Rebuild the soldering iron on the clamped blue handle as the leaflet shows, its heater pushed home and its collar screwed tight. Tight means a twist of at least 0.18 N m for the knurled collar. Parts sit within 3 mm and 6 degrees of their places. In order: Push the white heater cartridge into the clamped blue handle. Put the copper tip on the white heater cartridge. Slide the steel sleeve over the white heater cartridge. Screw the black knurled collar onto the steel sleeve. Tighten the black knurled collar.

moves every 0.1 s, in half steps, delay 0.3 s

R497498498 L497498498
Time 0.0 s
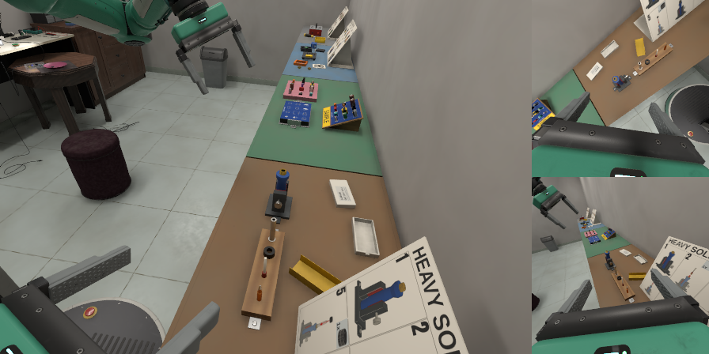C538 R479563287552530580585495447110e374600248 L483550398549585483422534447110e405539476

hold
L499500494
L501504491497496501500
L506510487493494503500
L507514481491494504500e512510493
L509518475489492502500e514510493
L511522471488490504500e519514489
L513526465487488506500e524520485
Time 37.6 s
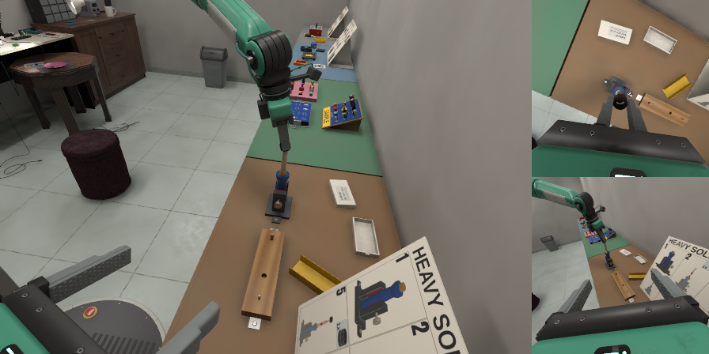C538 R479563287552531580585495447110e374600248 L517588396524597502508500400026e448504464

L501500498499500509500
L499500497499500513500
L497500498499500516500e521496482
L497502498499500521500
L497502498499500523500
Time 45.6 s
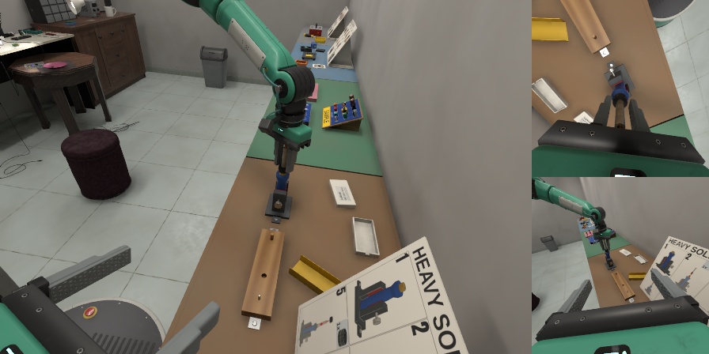C538 R479563287552531580585496447110e374600248 L517605396499600500427499568032e458507454

L497498498500388500500e501500498
L497498501500388500500
L498496499501390498500
L498498499500388500500
L498496499500388500500e501502498
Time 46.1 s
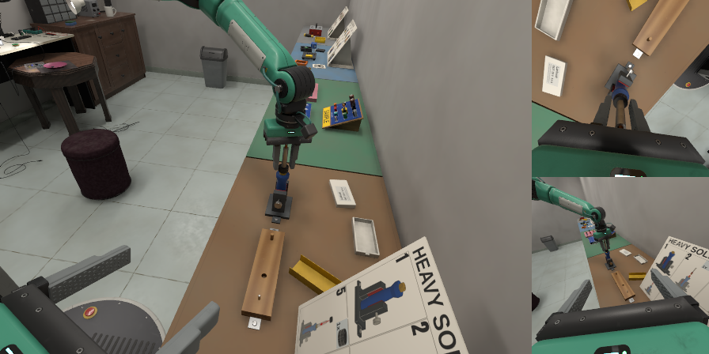C538 R479563287552531580585495447110e375600248 L517605396499600500404499471032e457509455

L497498501500388500500
L497498498501388498500
L497498498500388500500e501502498
L498496499500390500500
L500496500502390501500
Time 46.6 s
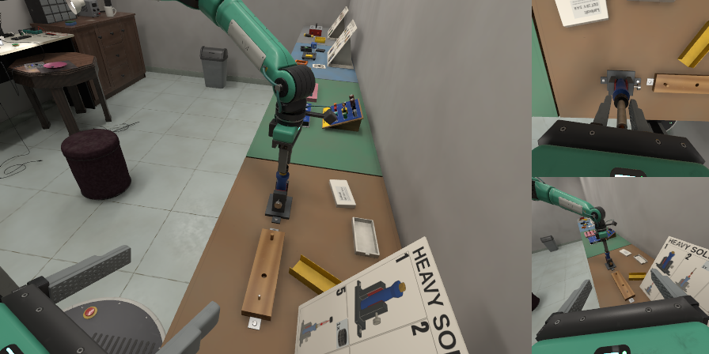C538 R479563287552531580585495447110e374599248 L518604396500600499477499403032e457509455

L498498499502388501500
L498496499501388498500e505498496
L497498498501388498500
L497496498500388500500
L498498499500392500500
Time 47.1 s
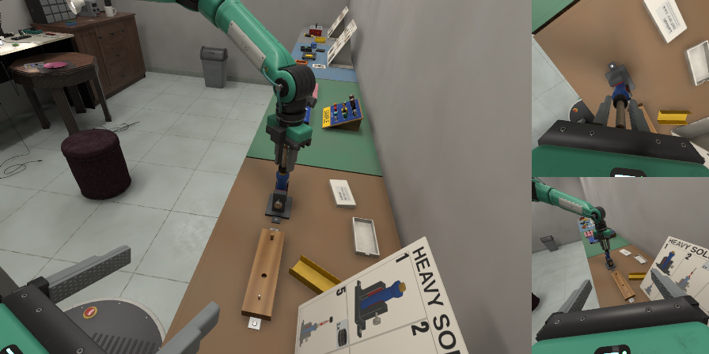C538 R479563287552531580585495447110e374599248 L518604396499600500573500431032e456511455

L498498499500406500500
L497498498500424500500
L497498498500458500500
L498498499500486500500
L498496499
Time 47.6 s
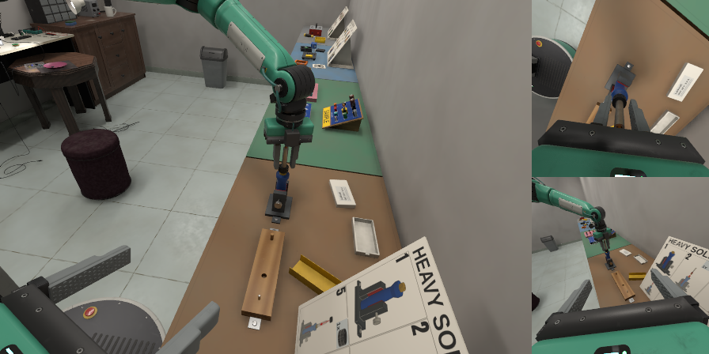C538 R479563287552531580585495447110e374600248 L518604396500600500597500523032e456511456

L498496499500500500490
hold
hold
hold
L500498500501508498496e505494496
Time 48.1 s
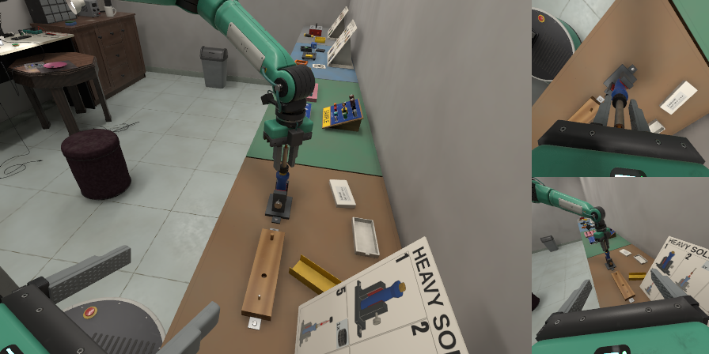C538 R479563287552531580585495447110e374600248 L517604396499600500591501541026e456512456

L500498500501546498500e505494496
L500498500500586500500
L500498500500604500500
L500498500501608498500e505494496
L500498500501610498500
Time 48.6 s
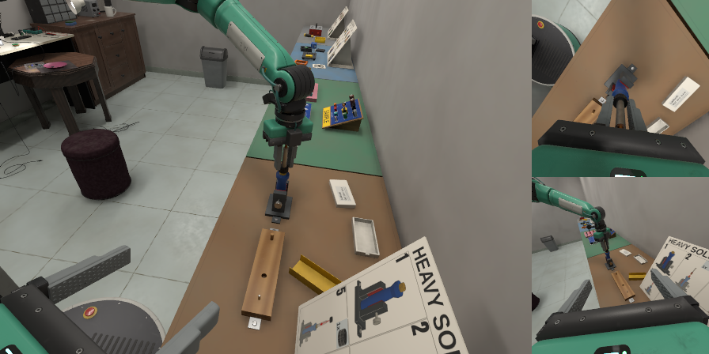C538 R479563287552531580585495447110e374600248 L517604396499600500596501528026e456511456

L498498499500610500500
L498498499500608500500
L498498499498608499500e505492496
L497498501498608499500
L497498501501608498500
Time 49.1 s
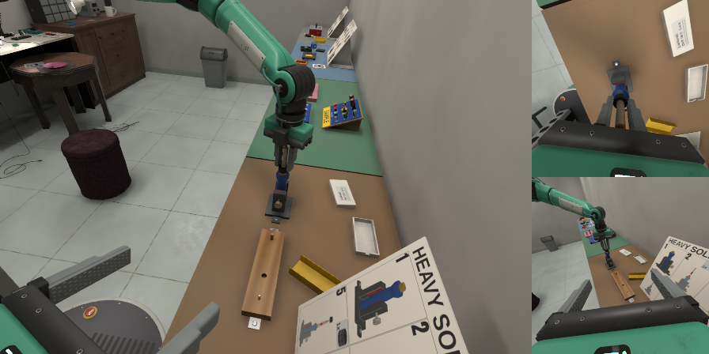C538 R479563287552531580585496447110e375600248 L518604396499600500576501435026e457510455

L497498501501608498500
L497498501500610500500
L497498501500608500500e506496494
L497498501500608500500
L498498503500610500500
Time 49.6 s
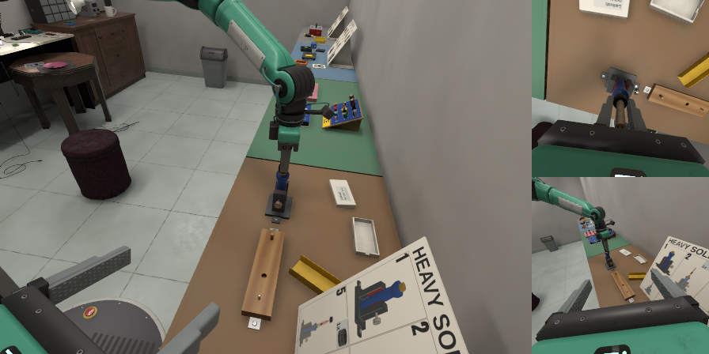C538 R479563287552531580585496447110e374600248 L518604396500600500485500401026e457509455

L498498503500608500500
L498498503500608500500e505494496
L498498503502608501500
L499498502503608499500
L501498503501608498500
